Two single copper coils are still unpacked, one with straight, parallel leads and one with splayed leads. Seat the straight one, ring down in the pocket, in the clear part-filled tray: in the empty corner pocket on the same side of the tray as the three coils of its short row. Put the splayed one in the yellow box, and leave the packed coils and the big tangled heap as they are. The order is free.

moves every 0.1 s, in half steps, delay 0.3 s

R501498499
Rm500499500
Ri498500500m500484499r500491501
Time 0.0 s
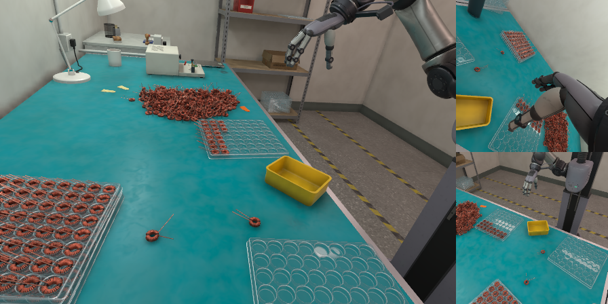C530 R554531414500600500402500481081t513490603i518589604m503590605r489590602e627485476

Ri496500500m500463488r500464495
Ri496500500m501453468r502447473
Ri497500500m502465463r502458456
Rm501485474
hold
Rm500499495r500499494
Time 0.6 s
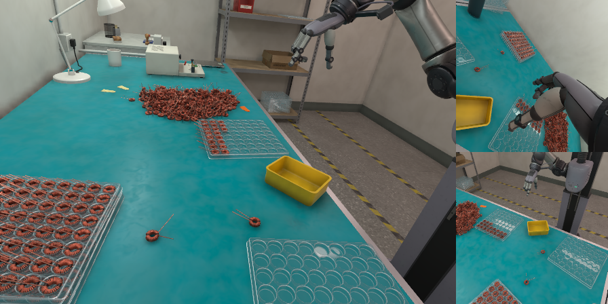C530 R554531414500600500402500481064t513490603i514589604m504544584r490542587e627485476

Rt500501500m500500496r500500496
R498512487501496501500t500508501i500492501
R492534473504490501500t500511498i500489497
R483560454506484503500t500513492i500486490
R475584439506478503500t500513487i500488487
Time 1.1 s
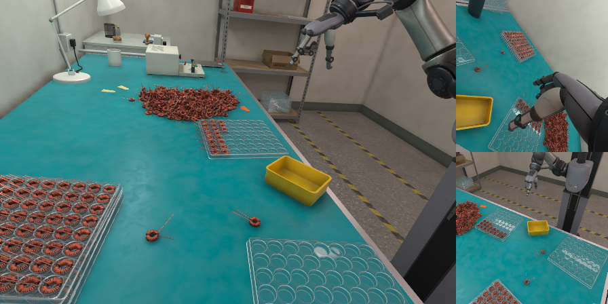C530 R554531414500600500402500481060t513491603i513588604m505537563r491533557e627485476

R471600426507472504500t500510489i500490490
R469608422509470503500t500503499i500498500r500500499e437532438
R469612419509468503500t500512498i501490497m501500498r500500498e436540434
R471614417509468503500t500502499i500500499m501500500r500500499e434548430
R469614416507468504500t500508499i502489495m500500499r500500499e438552426
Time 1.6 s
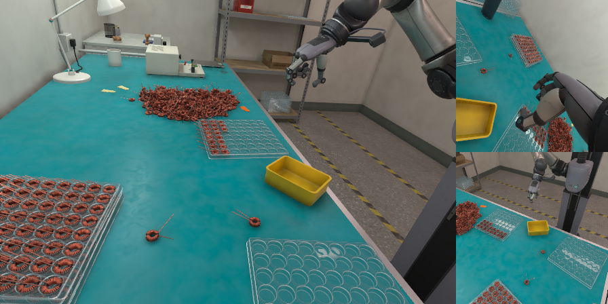C530 R549544405498600504405500468030t513510592i513567592m505537563r491534556e621486469

R469612416507468507500t500497498i500503500m500500501r500500501e442558424
R469612416507468507500
R471612417507468507500
R471614417507468507500
R471614417506468508500
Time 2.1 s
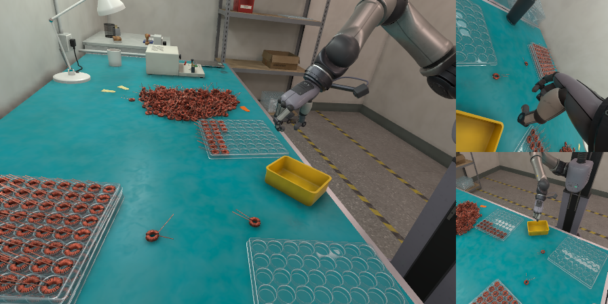C530 R542567389495599509414500448021t513515592i514562591m505537562r491534555e608496455

R471612417506468508500
R472608422506470508500
R475594430506472505500
R480578443504478504500
R486554459502484504500
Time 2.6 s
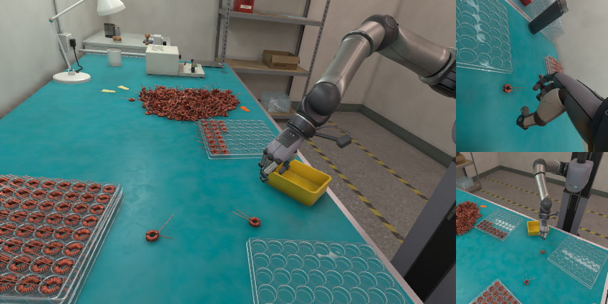C530 R536590373488599512428500431026t513513590i514565591m505537563r491534556e599511439

hold
R497512492500496503500
R500502497
R501500499
hold
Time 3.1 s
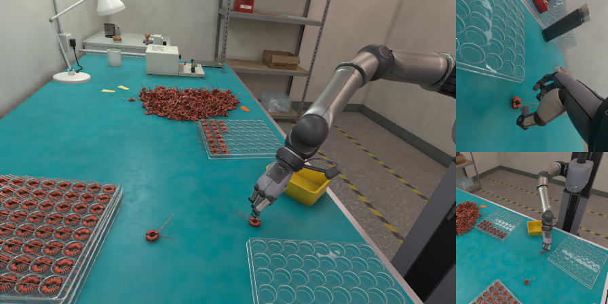C530 R532603364484598513437500422026t513513590i514565591m505537563r491534556e597528428

hold
R499506501
R496518504
R493532507
R492544509
R492548509
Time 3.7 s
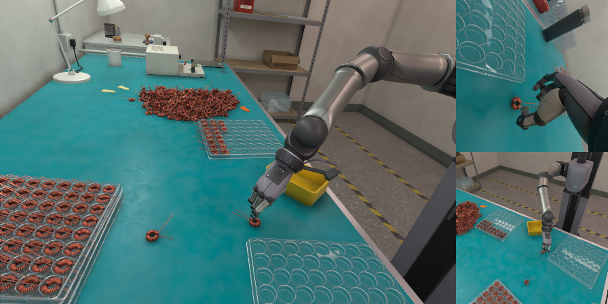C530 R531604364484598513437500422026t513513590i514565591m505537563r491534556e597530427

R493546507
R495538506
R496528504
R499518501
hold
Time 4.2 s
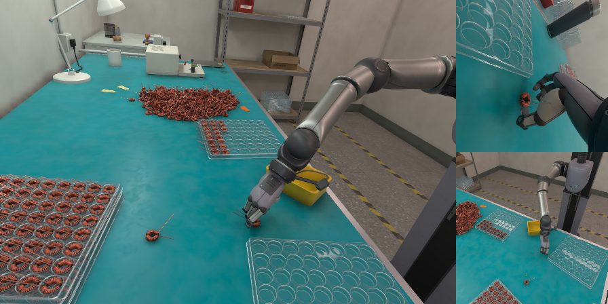C530 R530613365484598513437500422026t513513590i514565591m505537563r491534556e598537426

hold
Ri500499500
Rt500505500i500495500
hold
Rt501504500
Ri501496501
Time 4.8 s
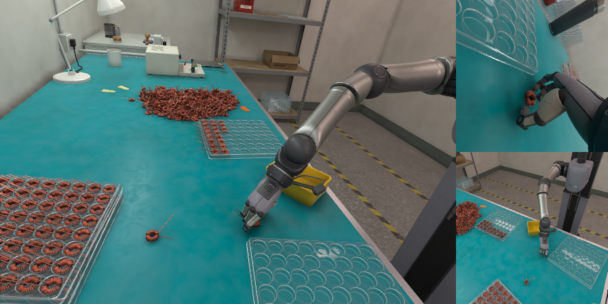C530 R529615366484598513437500422026t513513590i513565591m505537563r491534556e598539425

Rt501501500i501496501
Rt500502500i500496501
Rt500503500i500495500
Rt500504500i500495500
Rt500500499i500499500
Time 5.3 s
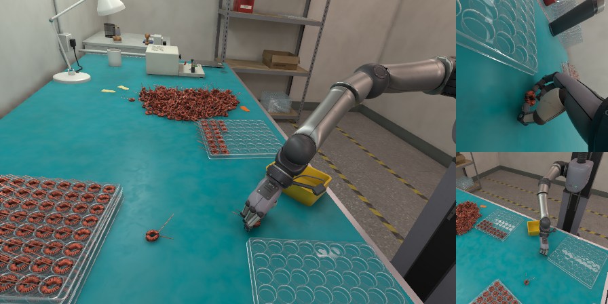C530 R529615366484598513437500422017t514518591i514559591m505537563r491534556e598539425

Rt500502499i500497499m500500498r500500499
Rt500503499m500500497r500500497
Rt501504499i501496499
Ri501495499m500500497
Rr500500498
Rt500503499m500500497r500500498
Rr500500498
Rm500500497r500500498
